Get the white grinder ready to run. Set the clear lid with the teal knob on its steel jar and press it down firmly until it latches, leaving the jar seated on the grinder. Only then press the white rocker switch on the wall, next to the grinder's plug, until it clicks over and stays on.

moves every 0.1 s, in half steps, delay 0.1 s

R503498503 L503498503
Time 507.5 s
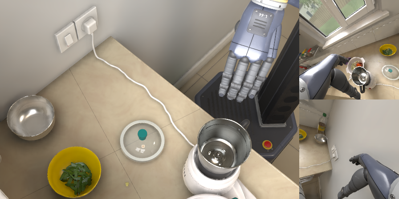C562 R509664456500600500400500497096t515488623i521606624m504606625r487607622l472604602e580674454 L542657351499600501535500594096t515512623i521394624m504394625r487393622l472396602e541653432

Lm500502500
Li498500500m500519499r500511501l500502501
R503500503 Li496500500m500544485r500542494l502524507
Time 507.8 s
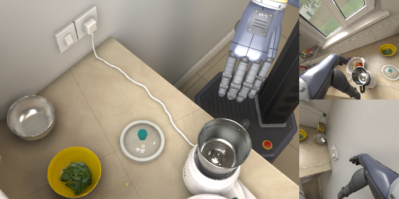C562 R509664456500600500400500497096t515488623i521606624m504606625r487607622l472604602e580674454 L542657351499600501535500594096t515512623i521394624m504396625r487394622l472396602e541653432

Li495500500m502554462r502563467l506554496
Lm502540457r503550448l507560468
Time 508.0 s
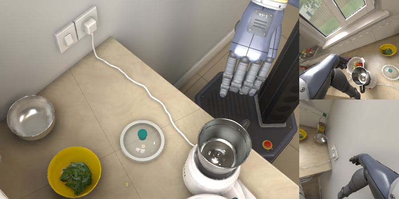C562 R509664456500600500400500497096t515488623i521606624m504606625r487607622l472604602e580674454 L542657351499600501535500594085t515512623i518395624m504429617r487424620l473412608e541653432

Li498500500m502517470l505537455
Ll501510466
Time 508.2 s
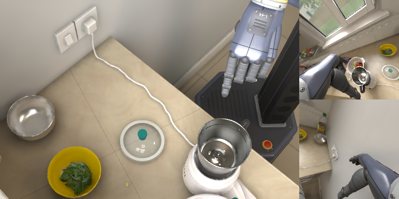C562 R509664456500600500400500497096t515488623i521606624m504606625r487607622l472604602e580674454 L542657351499600501535500594072t515512623i516396624m506455585r490460580l478459585e541653432

Lm500501494l500500486
Lm500500495r500499495l500499494
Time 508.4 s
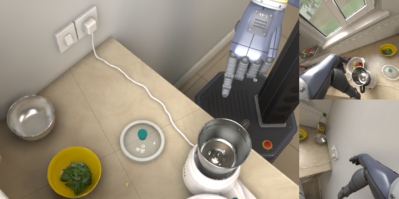C562 R509664456500600500400500497096t515488623i521606624m504606625r487607622l472604602e580674454 L542657351499600501535500594071t515512623i515395624m506457578r490461571l479462564e541653432

Le494510492
Lr500500498e489522477
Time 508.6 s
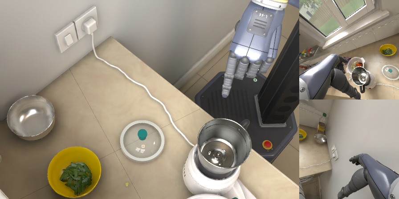C562 R509664456500600500400500497096t515488623i521606624m504606625r487607622l472604602e580674454 L542657351499600501535500594072t515512623i515394624m506457576r490461569l479462562e541653432

Lt500498500i500501500r500500499e486530469
L496508507500498503500t500490502i500509502
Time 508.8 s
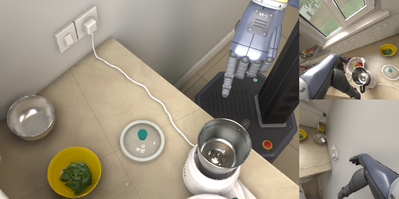C562 R509664456500600500400500497096t515488623i521606624m504606625r487607622l472604602e580674454 L542657351499600501535500594072t515512623i515395624m506457574r490460567l479461560e540655430

L486518511499494507500t500487501i500512501
L476532518497490511500t500486501i500515501e496538535
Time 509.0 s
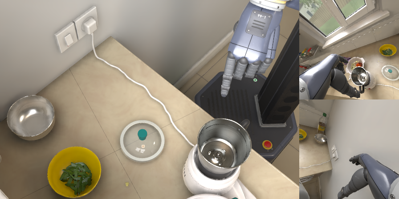C562 R509664455500600500400500497096t515488623i521606624m504606625r487607622l472604602e580674454 L541658352497600501534500594063t515506624i515400625m506457574r490460566l479461560e539658428

L466544526497484514500t500489500i500512500e500544557
L459556530497480517500t500489500i500511500e502562558
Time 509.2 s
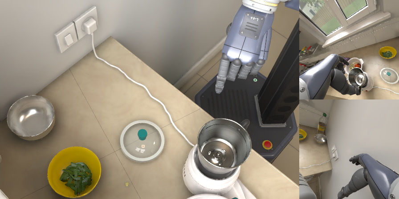C562 R509664455500600500400500497096t515488623i521606624m504606625r487607622l472604602e580674454 L539661353494600500531502595052t515499625i515408625m506457574r490460566l479461560e538662431

L456562530496476521500l500500499e504580555
L459566527496474524500t499500500i500501500l501500500e507590549
